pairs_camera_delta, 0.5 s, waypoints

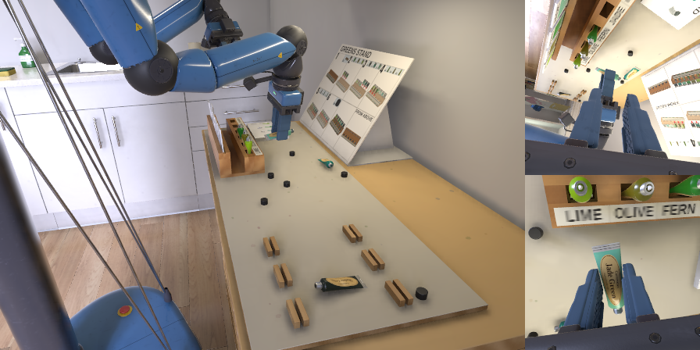R 44 -112 912, -8 81 58, -35 -56 75, 25. L -75 -320 1002, 39 90 -16, 82 -27 50, 26. Base. Camera 387, -3 -90 -43

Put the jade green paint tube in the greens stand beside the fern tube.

R: position x=-41 y=-84 z=+25 rotation rx=+19.1 ry=-43.0 rz=-28.0 grip=-2 | L: position x=+0 y=+1 z=+0 rotation rx=-0.2 ry=+0.1 rz=+0.0 grip=-8 | base forward=+0 left=+0 turn_left=+0.0
